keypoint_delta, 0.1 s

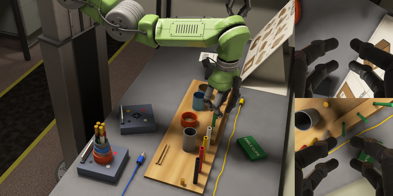R 220 666 820, 0 100 0, 80 0 61, 17, tips 18 -16 146, 18 16 147, -18 16 147, -18 -16 147. L 410 668 1502, 0 100 -1, 100 0 3, 15, tips 18 16 147, 18 -15 147, -18 -15 147, -18 15 147. Base. Camera 1626, 0 61 79, 100 0 0

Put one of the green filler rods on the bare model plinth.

R499507500505499503497499498t500500500i500500500m500500500r500500500 L500500500504500500495500500t500501499i500500500m500500500r500500500 B500500500
